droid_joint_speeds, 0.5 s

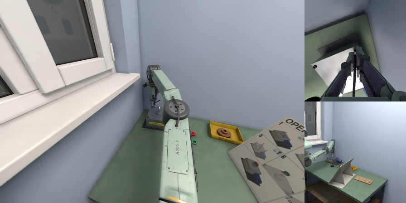R joints -1 103 -86 34 -85 101 -35, 884 225 120, 2 3 -100, 95 -32 1, 3. Torso joints 604. Base. Camera 242 27 537, 82 26 -51, 30 -95 0

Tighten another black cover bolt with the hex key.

[-0.05, 0.03, -0.01, -0.10, -0.01, 0.03, -0.11, 1.00, 0.000, 0.000, 0.000, 0.000]
